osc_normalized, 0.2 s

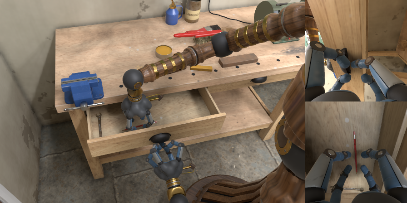R 598 -31 39, -3 -4 -100, -2 100 -3, 50, tips 0 -35 179, 35 0 179, 0 35 179, -35 0 179. L 465 -16 5, 70 -68 21, -33 -57 -75, 5, tips 0 -9 164, 34 0 132, 0 -34 132, -34 0 132. Camera 208 533 969, 32 -58 -75, -86 -51 2

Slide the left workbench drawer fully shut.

[0.004, 0.000, 0.234, 0.000, 0.000, 0.000, 0.49, 0.000, 0.000, 0.000, 0.000, 0.000, 0.000, 0.000, 0.000, 0.000, 0.000, 0.000, 0.000, 0.000, 0.000, 0.000, 0.000, 0.000, 0.000, 0.95, 0.000, 0.000, 0.000, 0.000, 0.000, 0.000, 0.000, 0.000, 0.000, 0.000, 0.000, 0.000]
